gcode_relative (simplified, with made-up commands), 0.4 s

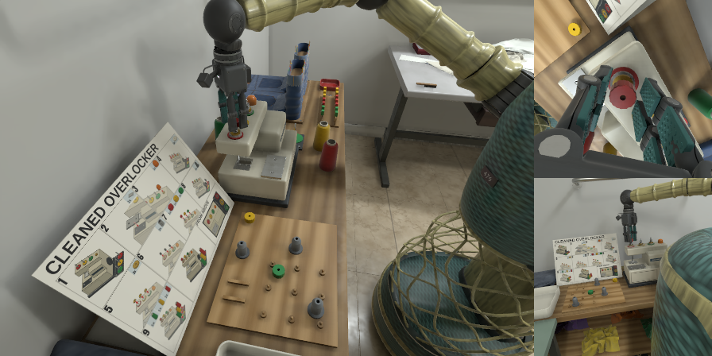R 869 -69 242, -1 0 -100, 53 -85 -1, 36. Base. Camera 750 582 617, 4 -75 -66, -100 -5 0

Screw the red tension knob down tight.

G91 G1 X0.1 Y0.6 Z0.7 A-0.4 B-0.3 C0.2 S21.5
